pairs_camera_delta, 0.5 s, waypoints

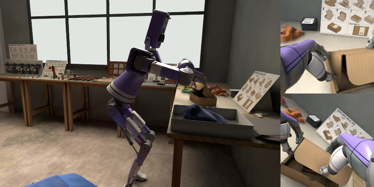R 477 -68 1491, 19 96 21, 98 -20 3, 49, tips 15 15 124, 21 79 125, 4 79 125, -12 77 122. L 502 -25 1615, 2 92 -40, -98 -5 -17, 50, tips 17 -15 125, 23 -80 125, 6 -80 125, -10 -41 66. Base. Camera 1165, 2 -98 -20

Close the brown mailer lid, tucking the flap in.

R: position x=+3 y=+3 z=+1 rotation rx=+0.1 ry=+0.0 rz=-0.3 grip=-6 thumb thumb_x=+0 thumb_y=+3 thumb_z=+0 index index_x=+0 index_y=-2 index_z=+0 middle middle_x=+0 middle_y=-2 middle_z=+0 ring ring_x=+0 ring_y=-1 ring_z=+0 | L: position x=-1 y=+10 z=+1 rotation rx=+0.6 ry=-0.2 rz=+0.2 grip=+1 thumb thumb_x=-8 thumb_y=+0 thumb_z=-1 index index_x=-1 index_y=-1 index_z=+0 middle middle_x=+0 middle_y=+0 middle_z=+0 ring ring_x=+0 ring_y=+0 ring_z=+0 | base forward=+0 left=+0 turn_left=+0.0
